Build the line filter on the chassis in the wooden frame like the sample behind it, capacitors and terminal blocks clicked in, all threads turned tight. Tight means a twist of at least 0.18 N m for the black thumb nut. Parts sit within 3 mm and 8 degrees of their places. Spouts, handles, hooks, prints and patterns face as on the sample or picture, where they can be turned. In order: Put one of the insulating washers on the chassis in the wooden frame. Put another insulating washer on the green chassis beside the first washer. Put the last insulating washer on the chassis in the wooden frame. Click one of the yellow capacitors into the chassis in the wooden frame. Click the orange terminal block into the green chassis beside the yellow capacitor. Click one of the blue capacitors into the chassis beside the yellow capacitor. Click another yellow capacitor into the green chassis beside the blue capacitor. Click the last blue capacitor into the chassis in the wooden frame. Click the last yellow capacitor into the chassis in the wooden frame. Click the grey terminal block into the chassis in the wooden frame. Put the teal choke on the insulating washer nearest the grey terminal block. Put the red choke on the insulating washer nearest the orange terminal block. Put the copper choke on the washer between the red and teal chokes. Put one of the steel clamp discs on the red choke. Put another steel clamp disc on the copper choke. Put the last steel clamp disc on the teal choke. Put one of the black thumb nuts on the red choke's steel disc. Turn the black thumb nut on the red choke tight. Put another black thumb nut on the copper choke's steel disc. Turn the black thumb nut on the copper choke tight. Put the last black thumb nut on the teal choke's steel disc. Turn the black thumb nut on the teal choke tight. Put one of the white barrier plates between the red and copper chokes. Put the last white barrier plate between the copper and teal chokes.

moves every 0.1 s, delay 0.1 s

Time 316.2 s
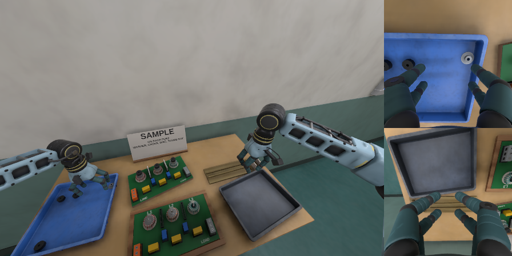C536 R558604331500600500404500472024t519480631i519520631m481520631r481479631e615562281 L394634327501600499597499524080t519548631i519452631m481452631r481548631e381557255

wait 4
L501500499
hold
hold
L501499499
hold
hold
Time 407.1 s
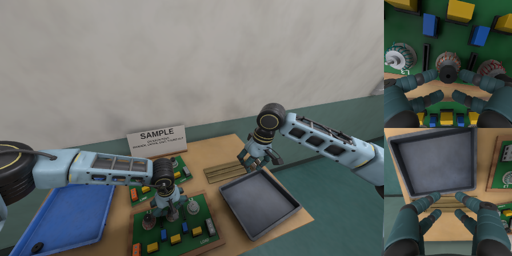C536 R558604331500600500404500472024t519480631i519520631m481520631r481479631e614562281 L479638308500600500410500456031t519524609i519477609m481484606r481516606e414550284

Lt500499500
Lt500499500m500497502r500503502
hold
hold
L496499496500475500500
L493499494500450500500
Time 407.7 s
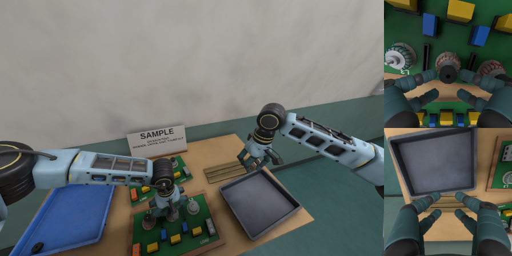C536 R558604331500600500404500472024t519480631i519520631m481520631r481479631e614562281 L479638308500600500411500454031t519523609i519476609m481477609r481523609e413550284

L492499491500433500500
L493500489500428500500e495497497
L496500488500427500500
L498500488500427500500
L501499488500427500500
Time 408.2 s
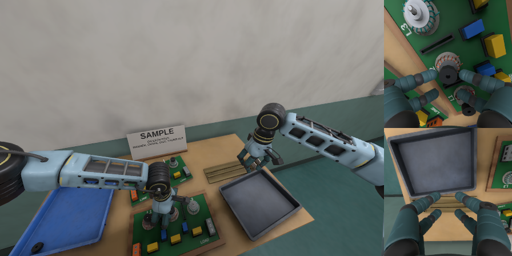C536 R558604331500600500404500472024t519480631i519520631m481520631r481479631e615562281 L476638304500600500492500400031t519523609i519476609m481477609r481523609e411549283

L503499488500427500500
L506500489500427500500e504499502
L508500491500427500500
L509500493500427500500
L510499495500427500500
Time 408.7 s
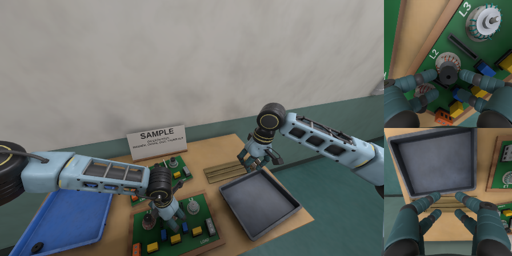C536 R558604331500600500404500472024t519480631i519520631m481520631r481479631e614562281 L479638300500600500586500449031t519523609i519476609m481477609r481523609e412549283

L511499497500427500500
L511500500500427500500e511502505
L510500503500427500500
L509500505501427500500
L507499507501427500500
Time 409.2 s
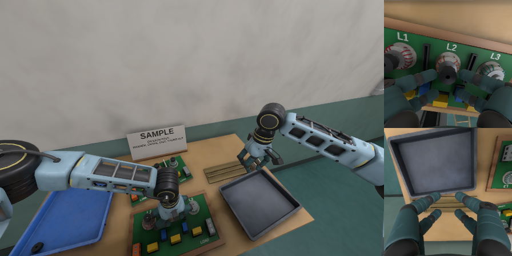C536 R558604331500600500404500472024t519480631i519520631m481520631r481479631e614562281 L483638300500600500583500555031t519523609i519476609m481477609r481523609e415550285

L505499509500427500500
L503500510500427499500
L501500510500427500500e502500501
L498500510501427500500
L496499510500427500500
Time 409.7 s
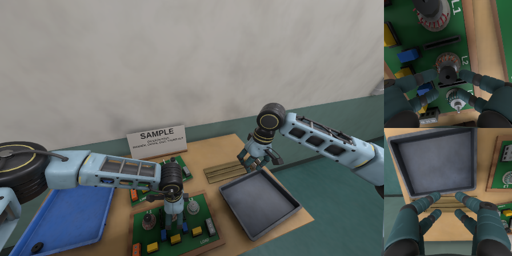C536 R558604331500600500404500472024t519480631i519520631m481520631r481479631e614562281 L485638304500600500486500599031t519523609i519476609m481477609r481523609e417552286

L493499509500427500500
L491499507500427500500
L489500505500427500500
L489500503500431500500t500495500i500505500m500505500r500495500e493497497
L492500501500452500500
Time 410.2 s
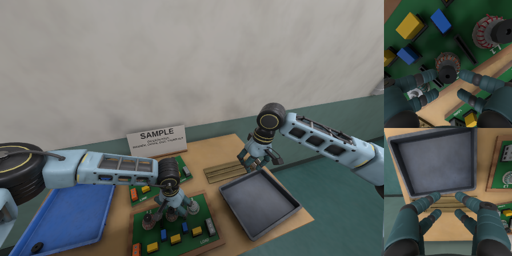C536 R558604331500600500404500472024t519480631i519520631m481520631r481479631e614562281 L482638308500600500405500531031t519523609i519476609m481477609r481523609e416552286

L496499499501475500500t500495500i500505500m500505500r500495500
Lt500495500m500505500r500495500
Lt500500499i500499500m500505500r500495500
Lt500498498i500503498m500501499r500498499
L500500499t500496497i500507496m500503497r500497497
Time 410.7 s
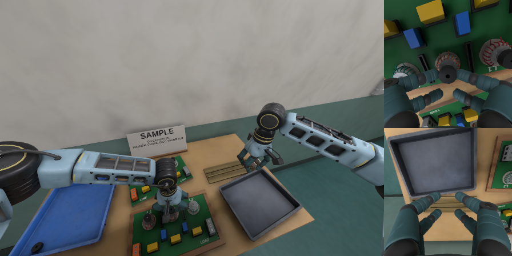C536 R558603331500600500404500472024t519480631i519520631m481520631r481479631e615562281 L481638308500600500400500499023t519519609i519480610m481485609r481515609e415551285

Lt500494496i500511494m500506495r500494495
hold
Lt500493496m500505497r500495497
L500499499500504500500t500493497m500502499r500498499
L503499498500525500500m500501500
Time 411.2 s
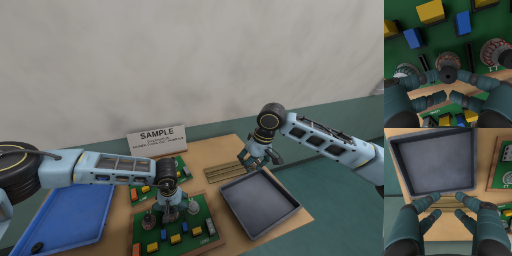C536 R558603331500600500404500472024t519480631i519520631m481520631r481479631e614562281 L481638308500600500400500499020t519518608i519482609m481491604r481509604e415551285

L507499497500549500500
L509499495500565500500
L509500493500571500500
L507500490500573500500
L505499489500573500500
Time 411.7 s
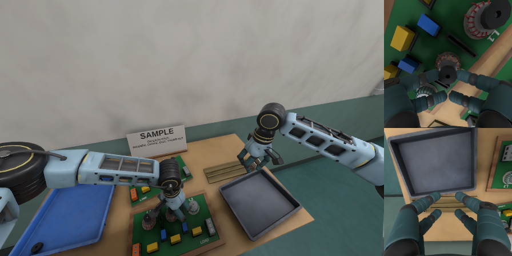C536 R558603331500600500404500472024t519480631i519520631m481520631r481479631e614562281 L484638307500600500430500572020t519517609i519482609m481491604r481509604e417552286

L503499488500573500500e503498501
L500499487500573500500e501496500
L498500487501573500500e498496499
L495500488500573500500e495497498
L493500489500573500500e495497498
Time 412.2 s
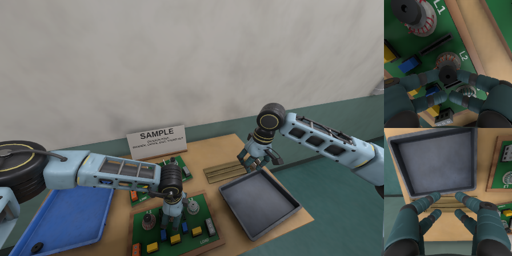C536 R558604331500600500404500472024t519480631i519520631m481520631r481479631e614562281 L485638302500600500534500594020t519518609i519482609m481491604r481509604e417551286

L491500491500573500500
L489499493500573500500
L488499495500573500500
L487500498500573500500
L487500501500573500500
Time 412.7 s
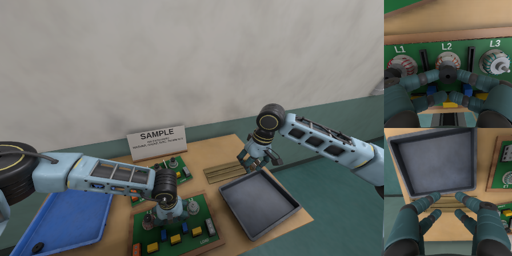C536 R558604331500600500404500472024t519480631i519520631m481520631r481479631e614563281 L481639299500600500600500510020t519518609i519482609m481491604r481509604e414551285

L488500503500573500500
L489500506500573500500e496495497
L491500508500573500500
L493499509500573500500
L495499510500573500500
